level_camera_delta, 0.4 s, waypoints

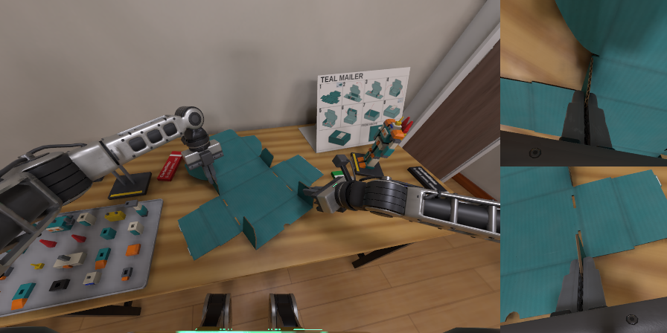R 182 437 289, -38 73 56, 83 0 56, 2. L -127 446 343, 18 94 -28, 83 0 56, 2. Base. Head 0 48. Camera 1262, 0 74 67, 100 0 0

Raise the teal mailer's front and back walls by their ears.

R483494524457501472499 L512490482534501523498 B500500500
